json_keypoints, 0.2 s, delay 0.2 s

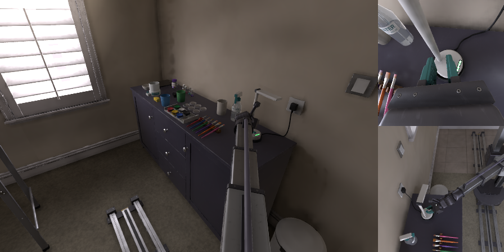R 581 -692 109, 29 -80 -52, -94 -34 0, 24. Camera 29 119 639, 71 -49 -51, -57 -82 0
{"arm": {"points": [546.3, -596.1, 171.6, 601.9, -684.6, 108.8, 560.8, -699.7, 108.9]}}

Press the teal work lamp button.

{"arm": {"points": [534.8, -612.3, 163.8, 575.9, -695.4, 86.9, 557.1, -702.3, 86.9]}}
